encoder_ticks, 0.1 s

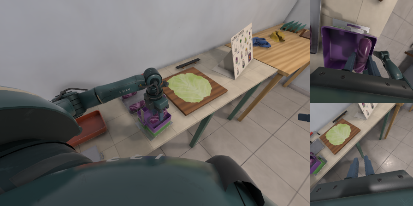R joints 35 70 -30 124 -117 63 24, 490 -274 303, 65 27 -71, 38 -93 0, 18. L joints 40 40 -50 103 -116 95 25, 421 179 111, -7 -17 -98, -37 -91 18, 34. Torso joints 446. Base. Head 27 49. Camera 99 35 611, 59 29 -75, 45 -89 0
2447,2843,1712,3463,719,2769,2318,18,2499,2505,1480,3217,733,3128,2332,34,446,0,0,2048,2351,2605

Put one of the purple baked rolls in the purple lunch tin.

2447,2844,1712,3463,719,2768,2318,18,2480,2499,1466,3191,711,3094,2315,33,446,0,0,2048,2350,2605
